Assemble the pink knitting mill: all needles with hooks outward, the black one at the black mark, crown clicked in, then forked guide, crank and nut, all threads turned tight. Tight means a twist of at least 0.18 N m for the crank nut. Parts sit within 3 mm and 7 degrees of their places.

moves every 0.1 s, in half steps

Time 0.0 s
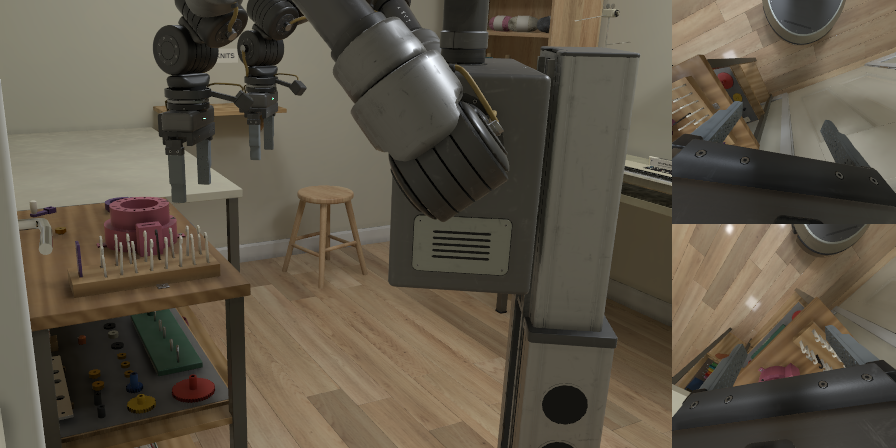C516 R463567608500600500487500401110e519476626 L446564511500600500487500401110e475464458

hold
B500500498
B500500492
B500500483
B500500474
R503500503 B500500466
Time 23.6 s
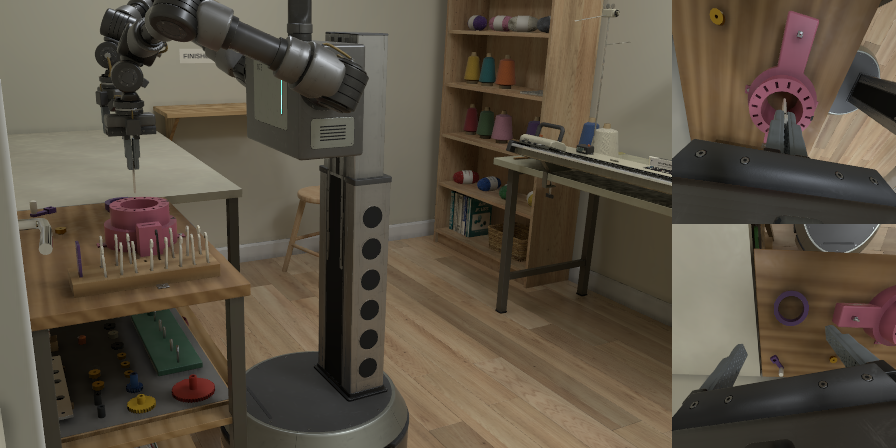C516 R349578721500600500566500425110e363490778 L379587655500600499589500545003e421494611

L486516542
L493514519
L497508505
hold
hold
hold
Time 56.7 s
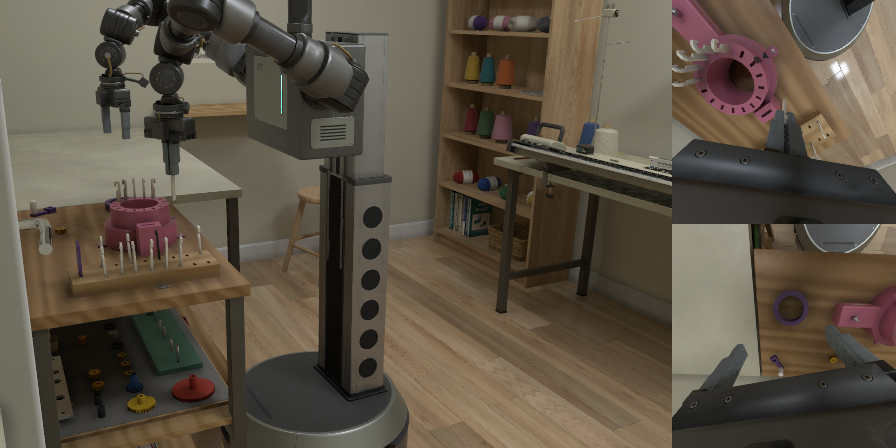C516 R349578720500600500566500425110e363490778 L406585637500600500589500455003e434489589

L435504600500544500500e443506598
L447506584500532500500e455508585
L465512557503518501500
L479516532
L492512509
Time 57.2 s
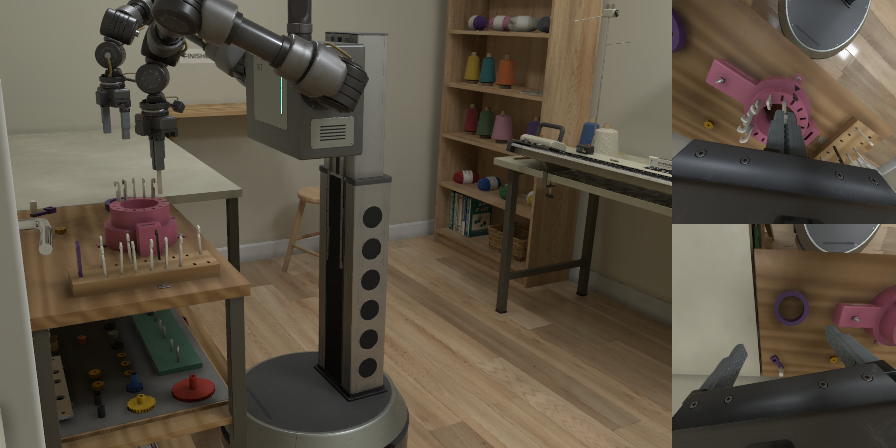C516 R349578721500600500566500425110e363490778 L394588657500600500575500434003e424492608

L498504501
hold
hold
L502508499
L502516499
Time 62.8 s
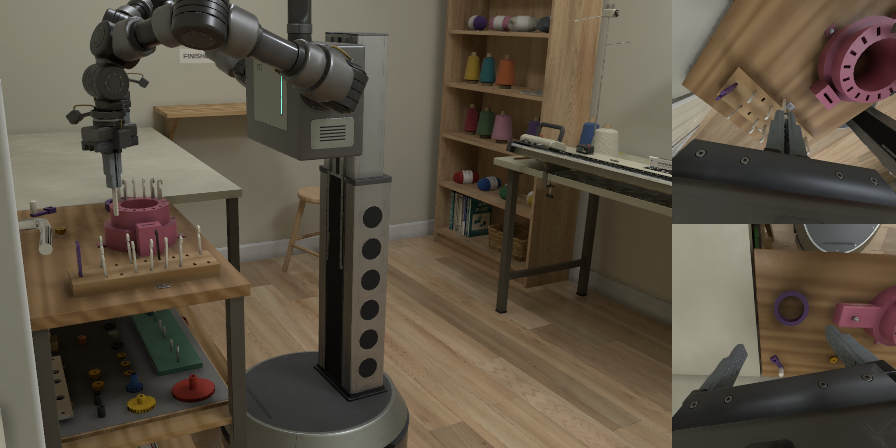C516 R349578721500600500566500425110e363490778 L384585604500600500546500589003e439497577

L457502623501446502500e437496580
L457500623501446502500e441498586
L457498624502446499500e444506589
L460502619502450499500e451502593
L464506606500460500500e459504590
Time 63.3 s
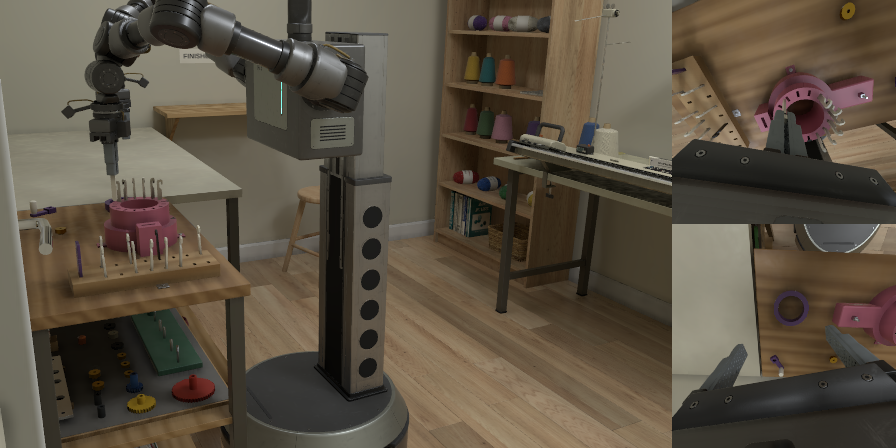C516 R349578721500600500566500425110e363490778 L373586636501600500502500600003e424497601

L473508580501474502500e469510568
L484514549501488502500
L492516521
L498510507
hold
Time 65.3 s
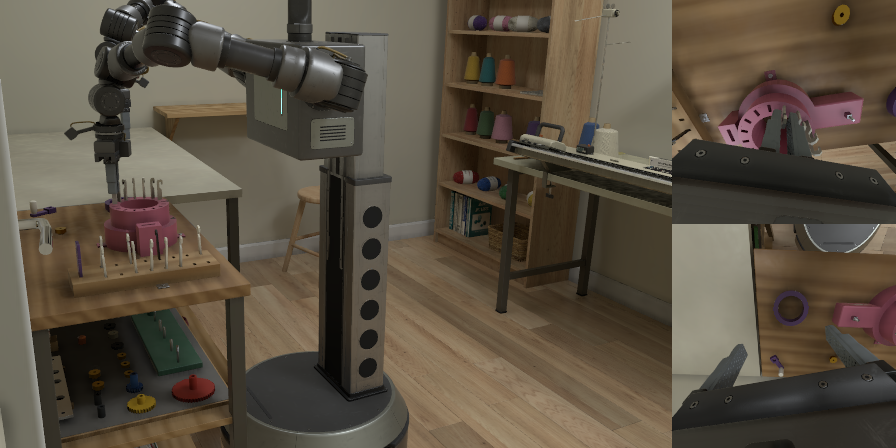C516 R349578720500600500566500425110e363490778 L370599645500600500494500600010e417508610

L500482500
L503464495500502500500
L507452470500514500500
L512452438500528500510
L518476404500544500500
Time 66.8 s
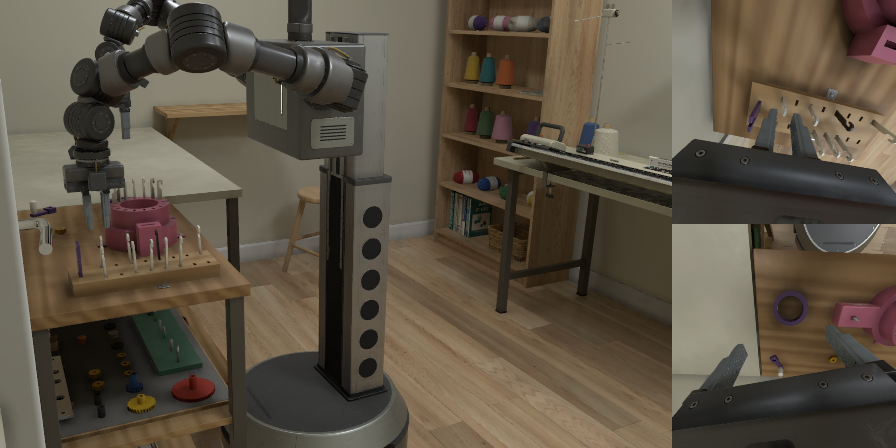C516 R349578720500600500566500425110e363490778 L381604582500600500589500545020e437507574

L501554491
L500544500500500500500
L501532502
L500518500
hold
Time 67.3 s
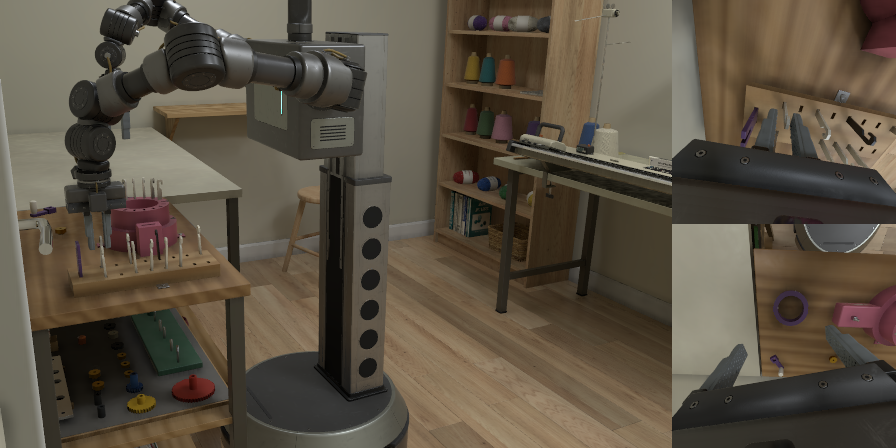C516 R349578720500600500566500425110e363490778 L381613582500600500590500544020e436515572

L500498500
hold
hold
hold
L500500500500500500480
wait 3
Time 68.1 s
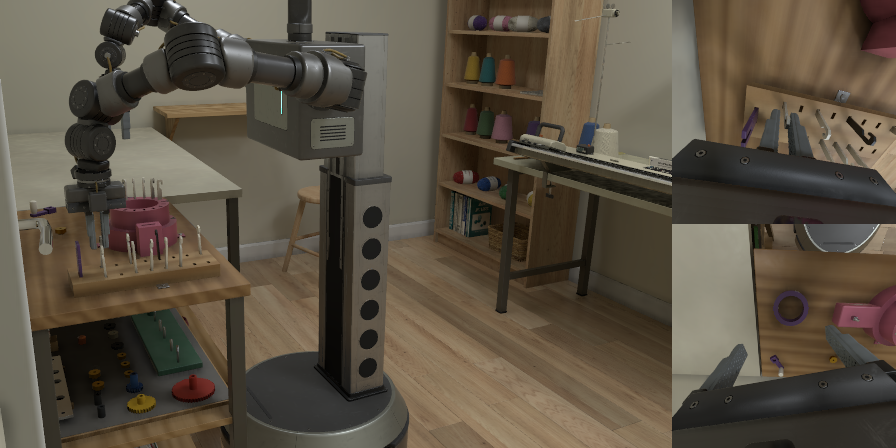C516 R349578720500600500566500425110e363490778 L381612582500600500590500544006e436515572

hold
hold
L500490500
L500474500
L501448502500494500500
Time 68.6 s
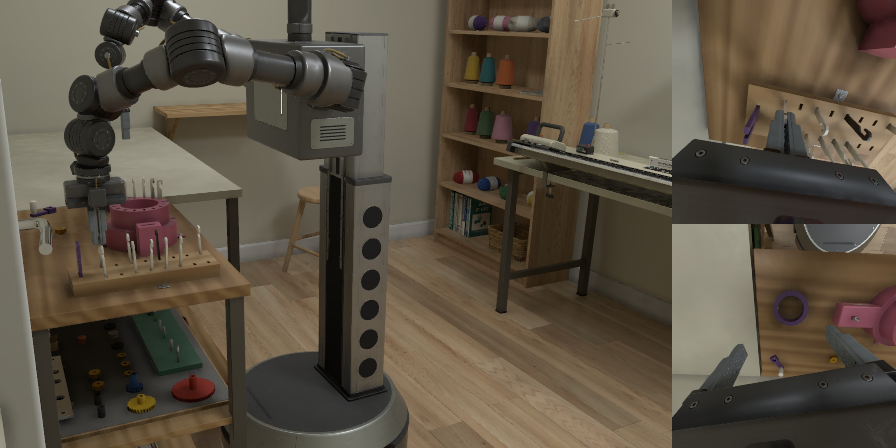C516 R349578720500600500566500425110e363490778 L381609582500600500589500545003e437514572

L501418504500484500500
L499406517500466500500
L494410540500444500500
L489432564499432498500
L483452581499428498500e476468543
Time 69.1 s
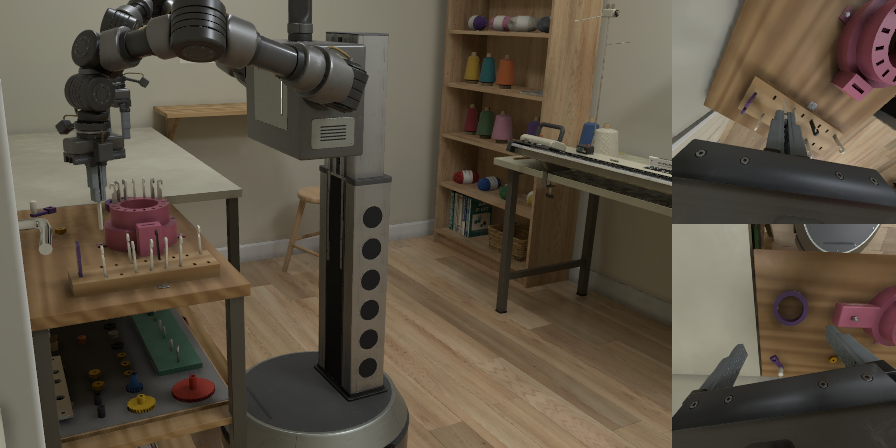C516 R350578720500600500566500425110e363490778 L380589589500600500567500574003e438503575

L481472592500426500500e472466551
L482486598500424500500e468480552
L484494597502426499500e466494551
L484500597502426499500e465496555
L483500600500424500500e464500558
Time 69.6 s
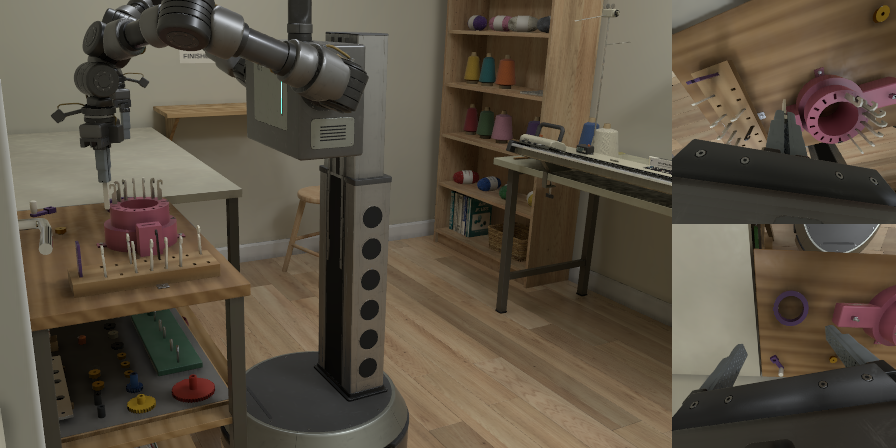C516 R349578720500600500566500425110e363490778 L376585614500600500507500600003e430498589

L481500600500424500500e465500561
L482502596500434500500e467502563
L485504586500450500500e470504560
L488510569501468502500
L492516540
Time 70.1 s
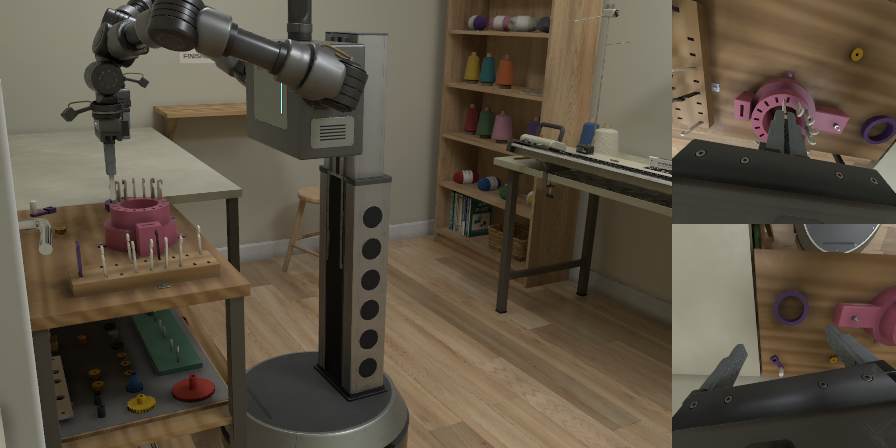C516 R349578721500600500566500425110e363490778 L372586637500600499457501590003e421499604

L497516518502496499500
L499508504
hold
hold
L502506499
L500514500
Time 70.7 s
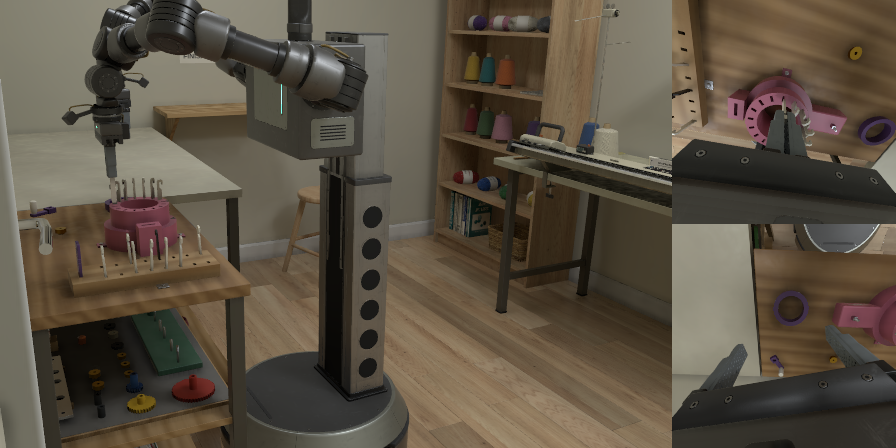C516 R349578721500600500566500425110e363490778 L371588640500600500456500590003e420501606

L499520498
L499524498
L500532500
L500538500
L500532500
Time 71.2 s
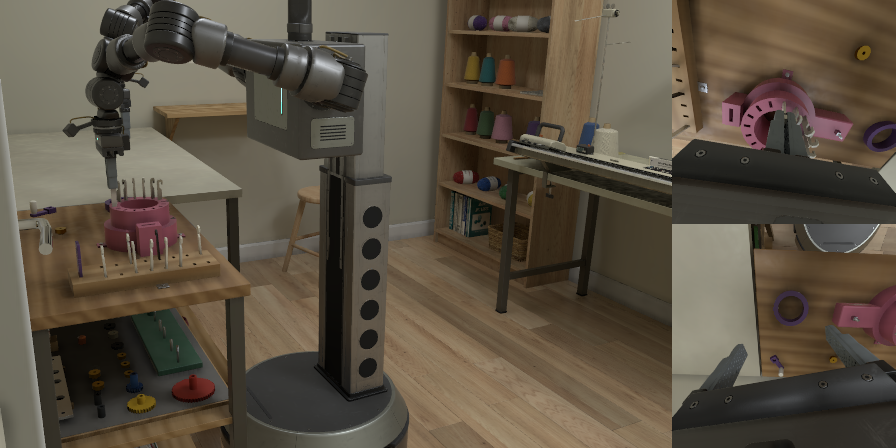C516 R349578720500600500566500425110e363490778 L371595639501600500456500590003e418506605

L502524499
L502512499
L500504500498500501510
L500500500500500500507
hold
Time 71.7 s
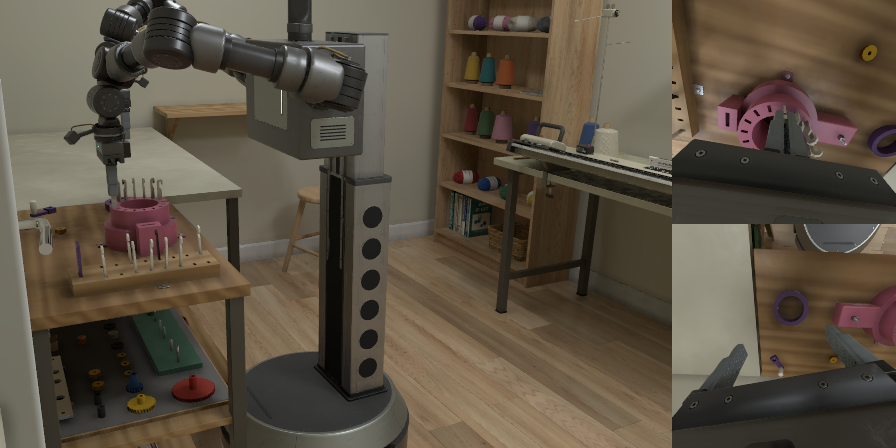C516 R349578720500600500566500425110e363490778 L371599639500600500456500590004e418508605

hold
L500496500
L500482500
L504466499498498501500
L517452482498486501500
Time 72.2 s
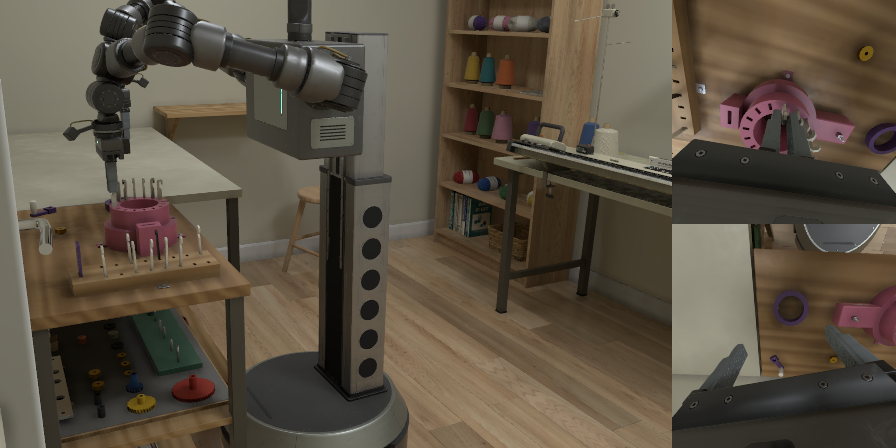C516 R349578720500600500566500425110e363490778 L371596639500600500455500590010e419506605

L534450462500470500510e532460456
L549472441502450499500e542472432
L556500432502434499500e544486426
L559514429500426500500e546496425
L559516429500426500500e548504424
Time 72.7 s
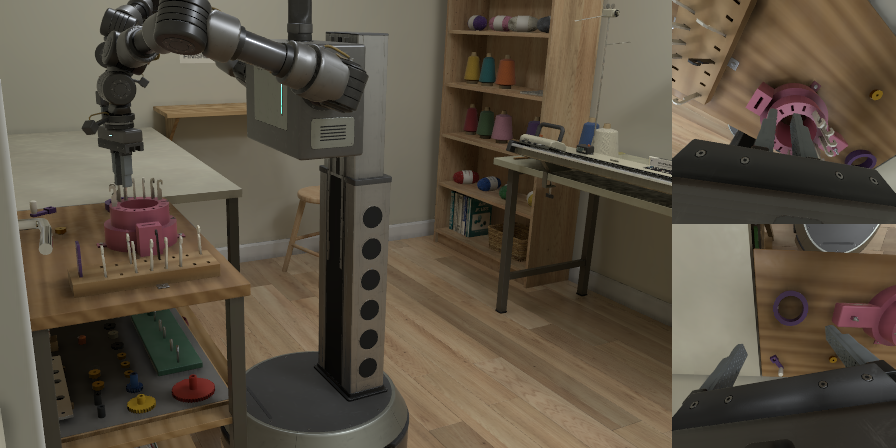C516 R349578720500600500566500425110e363490778 L383591625500600500420500560020e429500589

L560516431500426500500e549514424
L559516429500424500500e552518425
L561516428499424498500e554520431
L559516429499426498500e556520436
L557522434499428498500e556510445
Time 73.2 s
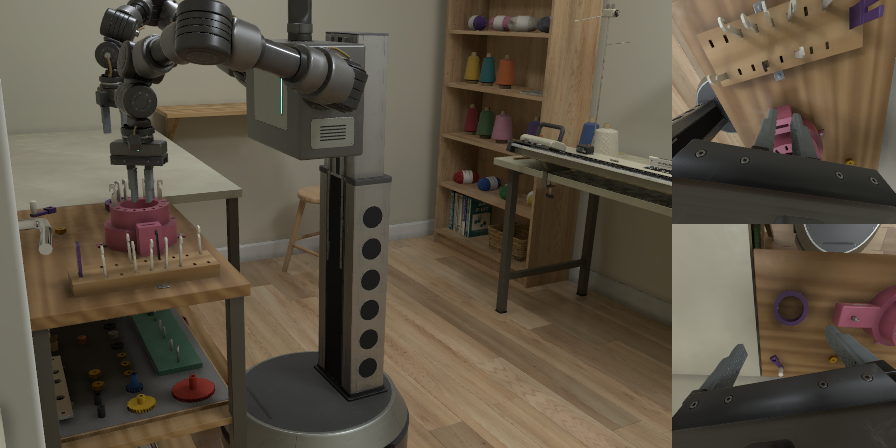C516 R349578720500600500566500425110e363490778 L399595607500600500400500497020e443505570

L554528437500430500500e555504454
L543536451500446500500e541512464
L531544465500464500500
L515552483500482500500
L506554492
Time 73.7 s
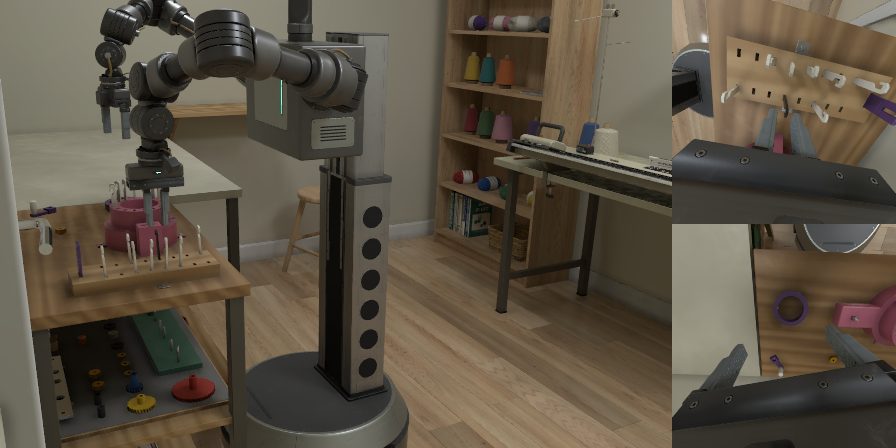C516 R350578720500600500566500425110e363490778 L408604595500600500410500457020e452510561

L500544500
L498530501500500500500
L501514502e496520499
hold
L500500500
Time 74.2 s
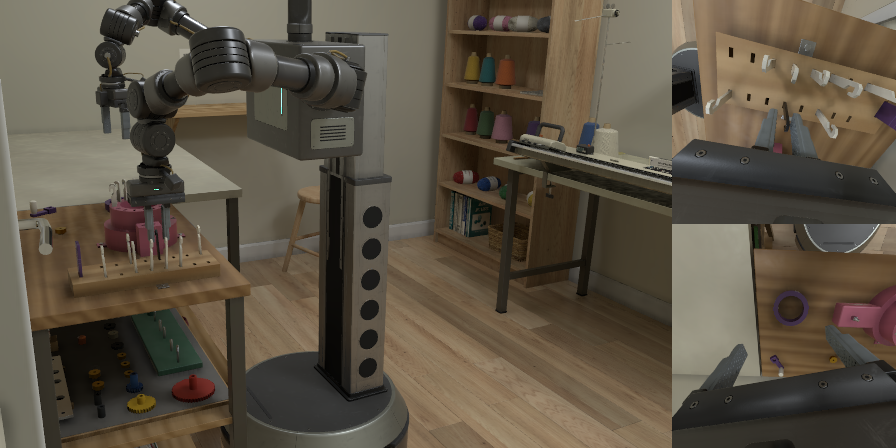C516 R349578720500600500566500425110e363490778 L408612595500600500410500455020e450516560

hold
hold
hold
L500500500500500500480
hold
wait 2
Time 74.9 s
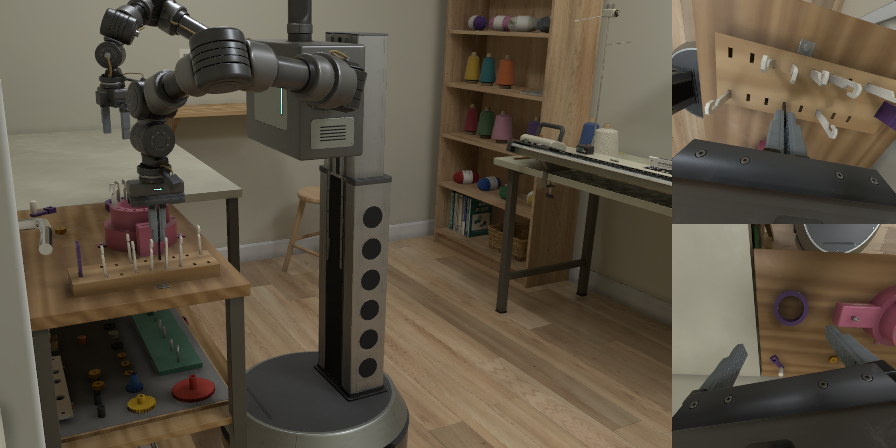C516 R349578720500600500566500425110e363490778 L408612595500600500410500456003e450516560

hold
hold
L500490500
L500474500
L501446502500506500500
L501418504500516500500
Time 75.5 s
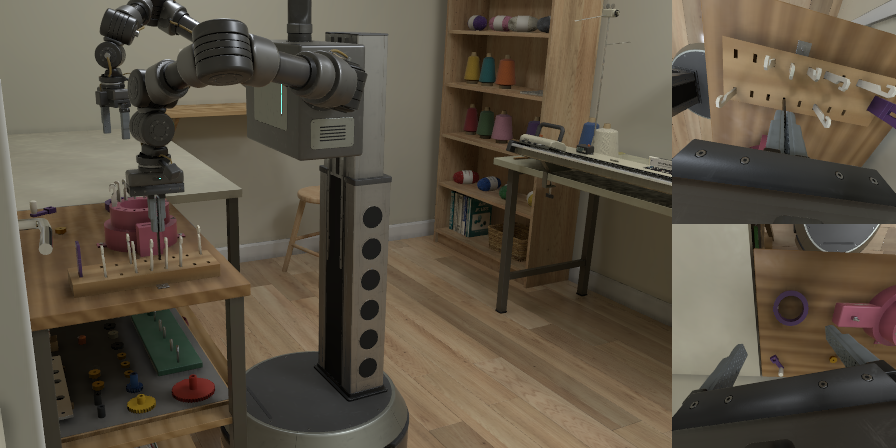C516 R349578720500600500566500425110e363490778 L408605595500600500409500458003e452513560

L497406518500534500500
L492412540500556500500
L488430562499570498500e474440544
L483452581499574498500e460450552
L481474592500574500500e451466557
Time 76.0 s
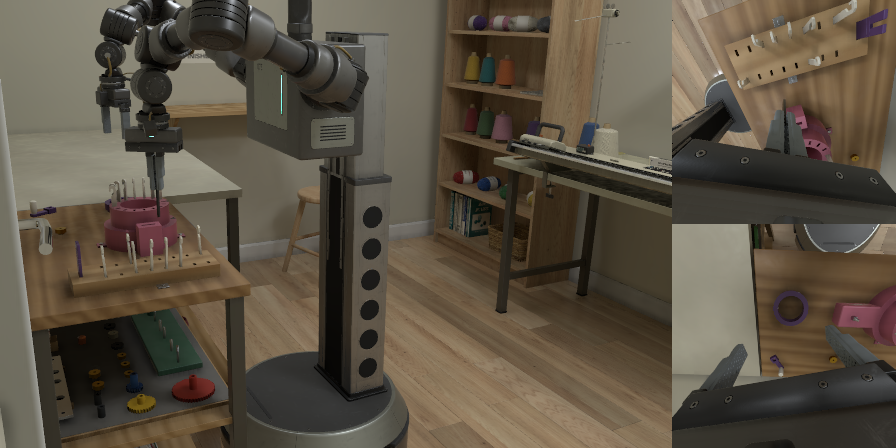C516 R349578720500600500566500425110e363490778 L405587609500600500401500511003e449497568

L480486598500576500500
L480494598500574500500
L480498598502574499500
L480500598502574499500
L480500598500574500500
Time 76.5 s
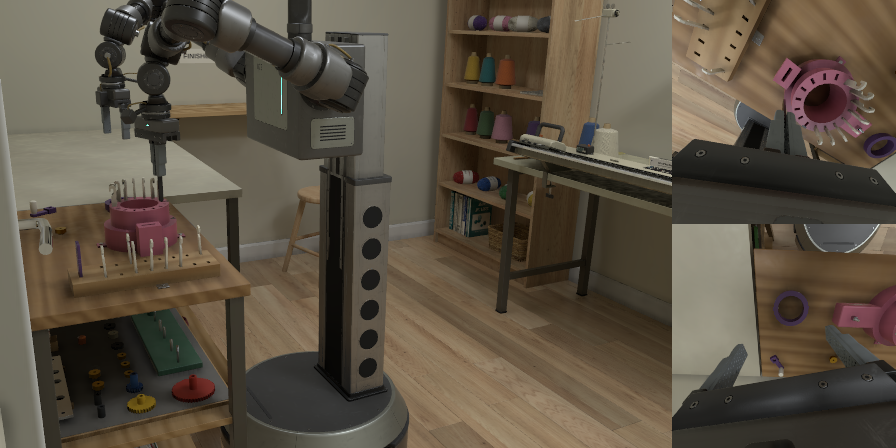C516 R349578720500600500566500425110e363490778 L401585635500600500430500571003e434494585

L481502594500566500500e456490579
L483504587501550502500e462494573
L489510564501530502500e471502555
L492516542502514499500
L497516518502504499500
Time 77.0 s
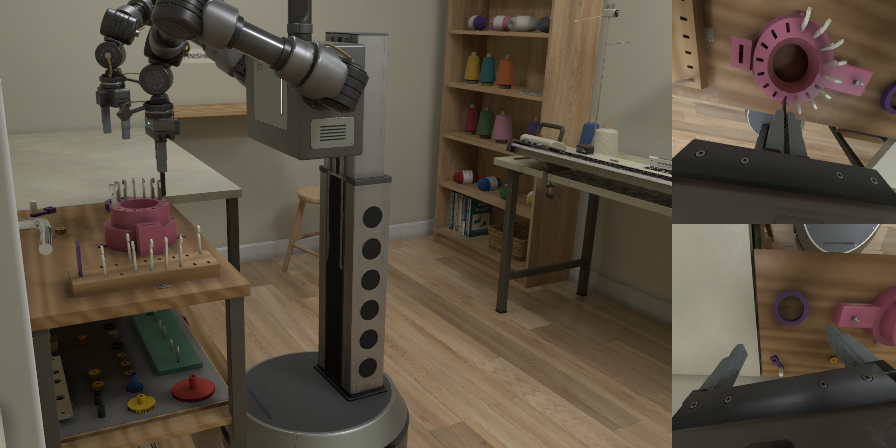C516 R349578721500600500566500425110e363490778 L398587652500600500456500590003e425493602

L499508504
hold
hold
hold
L500506500
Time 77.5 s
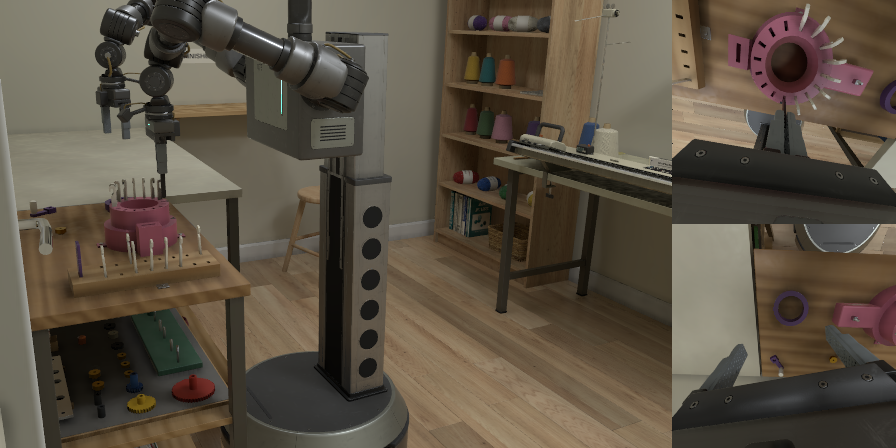C516 R349578721500600500566500425110e363490778 L397589652500600500456500590003e424494602

L499514498
L500520500
L500524500
L500532500
L500538500
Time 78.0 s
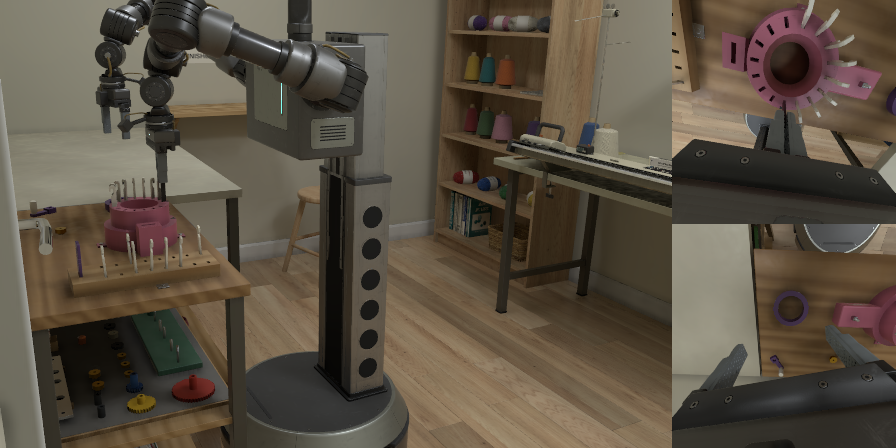C516 R349578721500600500566500425110e363490778 L397595652500600500456500590003e423498602

L500532500
L500524500
hold
L502504499500500500510
L502500499500500500507
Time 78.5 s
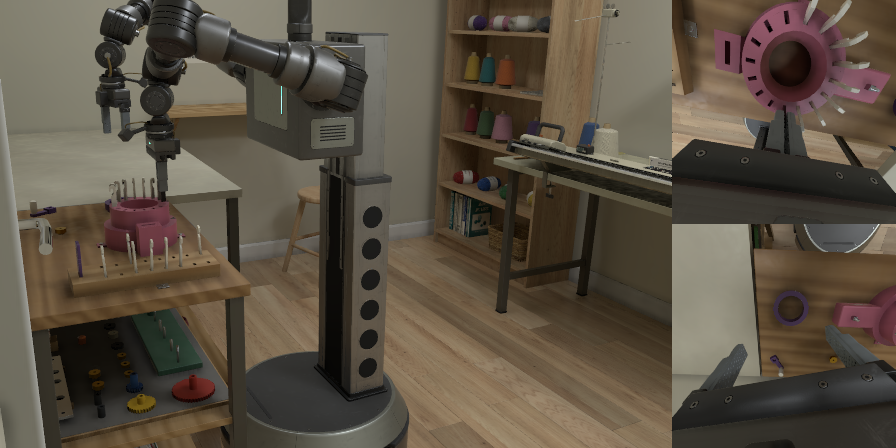C516 R349578721500600500566500425110e363490778 L397599652500600500456500590003e421502603

hold
hold
L500496500
L500482500
L501466496500502500500
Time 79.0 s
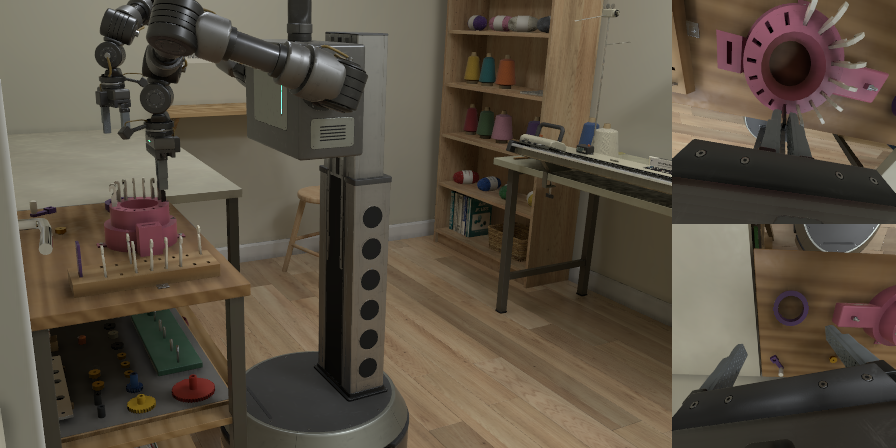C516 R349578720500600500566500425110e363490778 L397597652500600500456500590010e421502602

L508452472500514500500
L516450445500528500510
L524472411498548501500e551466434
L529498392500566500500e555482422
L529514384500574500500e558496417
